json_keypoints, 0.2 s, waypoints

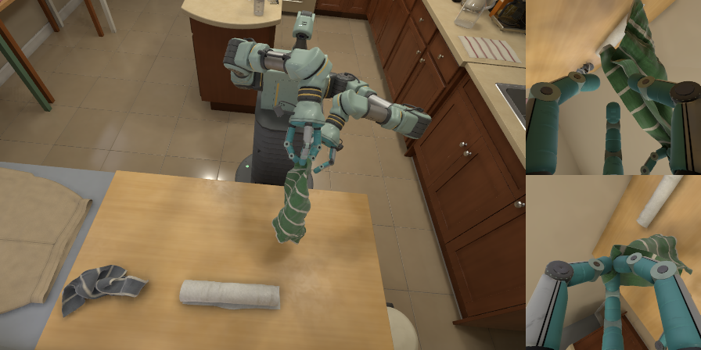R 652 -1 1283, 76 0 -64, -64 0 -76, 2, tips 0 -9 143, 8 3 142, -9 4 143. L 536 53 1120, 73 -42 -54, 50 86 1, 35, tips 0 27 145, 22 -13 145, -21 -12 145. Base. Camera 1111 -108 1848, -58 1 -82, -8 99 7
{"right": {"points": [560.7, -1.9, 1360.7, 659.6, -1.4, 1291.8, 645.3, -1.5, 1274.8], "thumb": [0.0, -9.1, 143.1], "index": [7.8, 3.4, 142.4], "middle": [-8.8, 3.9, 142.7]}, "left": {"points": [448.4, 103.4, 1184.8, 550.1, 76.9, 1120.6, 522.2, 29.2, 1119.9], "thumb": [0.0, 27.1, 145.4], "index": [22.0, -12.8, 144.9], "middle": [-21.1, -12.3, 145.0]}, "base": [0.0, 0.0, 0.000]}

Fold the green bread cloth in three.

{"right": {"points": [560.7, -2.0, 1360.6, 662.6, -1.5, 1295.3, 642.4, -1.6, 1271.3], "thumb": [0.0, 7.5, 132.1], "index": [-13.9, -8.2, 126.0], "middle": [15.0, -8.8, 125.4]}, "left": {"points": [471.2, 125.5, 1194.3, 561.7, 75.8, 1128.7, 530.1, 41.1, 1128.2], "thumb": [0.0, 24.5, 145.3], "index": [19.7, -11.6, 144.7], "middle": [-20.2, -11.8, 144.8]}, "base": [-0.1, 0.0, 0.000]}
